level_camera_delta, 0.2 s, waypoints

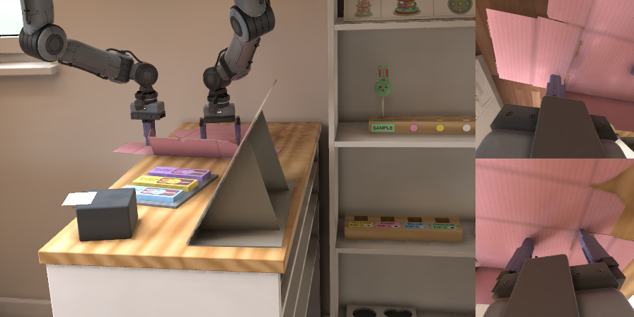R -75 520 1966, 0 100 2, 100 0 1, 93. L -293 501 1965, 0 100 0, 95 0 -30, 0. Base. Camera 534, -1 28 96, 100 5 0

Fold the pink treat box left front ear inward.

R502510494500499501501 L500500499500500500501 B500500500
